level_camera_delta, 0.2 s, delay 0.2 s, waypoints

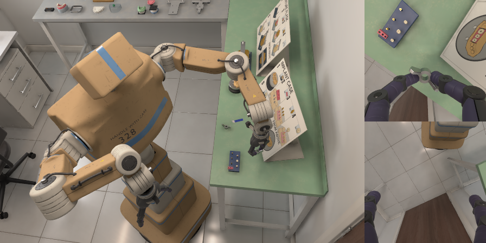R -215 1007 347, 0 100 0, 63 0 78, 126, tips 0 -74 146, 0 74 147. L 189 1236 658, 1 100 -1, 83 -1 56, 14, tips 0 15 145, 0 -16 145. Base. Camera 1384, -10 82 56, 99 12 0

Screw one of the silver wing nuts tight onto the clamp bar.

R501500502500500500500t500500500i500500500 L504483540500501501486t500488495i500517493 B500500499
